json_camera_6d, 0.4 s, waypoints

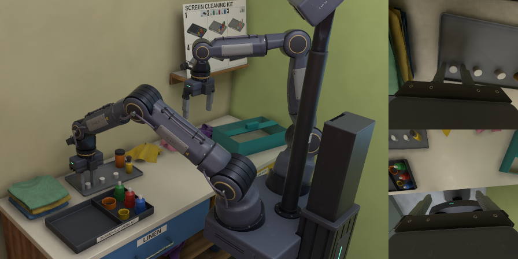R 12 -66 1501, -7 91 41, 69 -26 68, 110. L -387 198 1516, -7 91 41, 68 -26 68, 34. Base. Camera 854, 7 -91 -41
{"right": {"position": [0.012, -0.066, 1.501], "rotation": [-0.722, -0.330, 0.609, 0.689, -0.259, 0.677], "gripper": 0.110}, "left": {"position": [-0.387, 0.198, 1.516], "rotation": [-0.727, -0.326, 0.603, 0.683, -0.257, 0.684], "gripper": 0.034}, "base": [0.000, 0.000, 0.000]}

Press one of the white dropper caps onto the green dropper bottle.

{"right": {"position": [0.012, -0.066, 1.501], "rotation": [-0.721, -0.332, 0.608, 0.689, -0.258, 0.677], "gripper": 0.110}, "left": {"position": [-0.387, 0.197, 1.516], "rotation": [-0.727, -0.328, 0.603, 0.683, -0.256, 0.685], "gripper": 0.000}, "base": [0.000, 0.000, 0.000]}
